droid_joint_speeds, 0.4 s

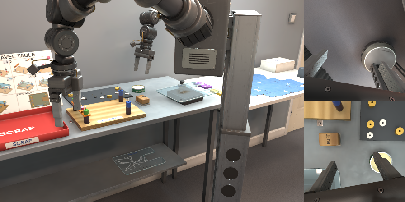R joints 97 72 -113 135 -62 -11 -88, 373 -355 1003, 14 21 -97, 83 -55 0, 78. L joints -31 120 17 118 -62 14 134, 399 494 1101, -1 0 -100, 0 -100 0, 110. Torso joints 845. Base. Camera 24 1234 1453, 17 -92 -36, -98 -18 2

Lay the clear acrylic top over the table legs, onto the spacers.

[0.00, -0.02, 0.00, -0.01, 0.00, 0.00, 0.01, 0.29, -0.02, 0.01, 0.00, -0.02, 0.01, 0.01, -0.01, 0.00, 0.000, -0.257, 0.008, -0.147]
